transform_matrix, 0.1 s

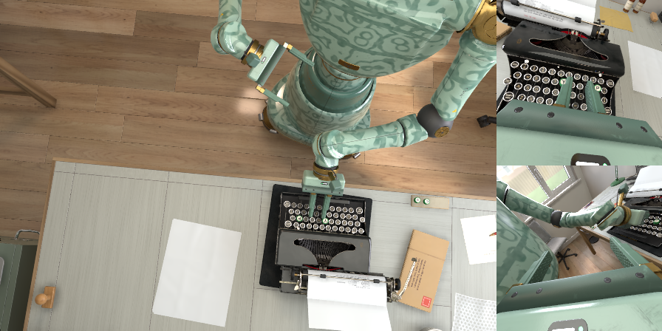R 275 -112 282, 12 96 -26, 95 -19 -27, 110. L 548 78 111, 79 23 -58, 28 -96 0, 25. Base. Camera 709 -72 1384, -16 -7 -98, -38 92 0
right matrix: 0.304 0.945 0.117 0.275 0.212 -0.187 0.959 -0.112 0.929 -0.267 -0.257 0.282; gripper: 0.110
left matrix: 0.553 0.276 0.786 0.548 0.159 -0.961 0.226 0.078 0.818 0.000 -0.576 0.111; gripper: 0.025
base: 0.000 0.000 0.000

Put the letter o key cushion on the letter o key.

right matrix: 0.304 0.946 0.117 0.275 0.213 -0.187 0.959 -0.112 0.929 -0.266 -0.258 0.283
left matrix: 0.528 0.399 0.750 0.520 0.230 -0.917 0.326 0.127 0.818 0.000 -0.576 0.108
